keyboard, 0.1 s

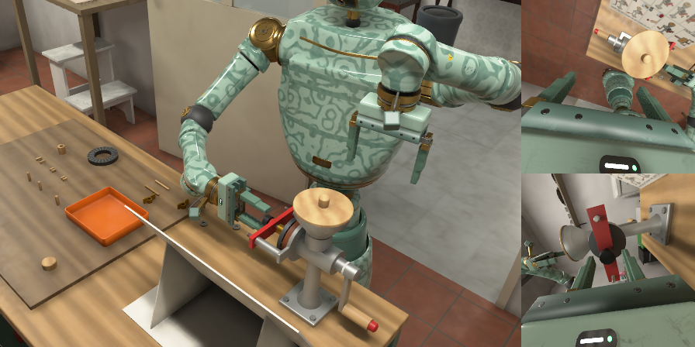R 38 721 861, 75 1 -66, -1 100 1, 48. L 241 500 757, 0 100 0, -85 0 52, 110. Base. Camera 879, 3 57 82, 100 -4 0

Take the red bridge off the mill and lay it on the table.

R> d6 s5
